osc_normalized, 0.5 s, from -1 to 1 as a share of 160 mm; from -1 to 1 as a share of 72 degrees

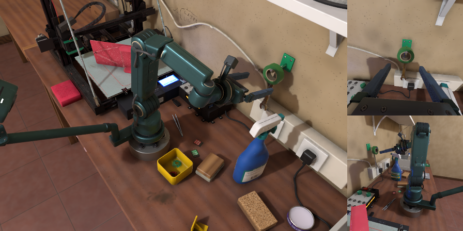R 195 264 296, -1 96 -30, 100 1 0, 80. Camera 570 -304 821, -56 41 -72, 58 81 0

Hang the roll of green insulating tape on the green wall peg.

[0.000, -0.009, 0.000, 0.000, 0.000, 0.000, -0.99]
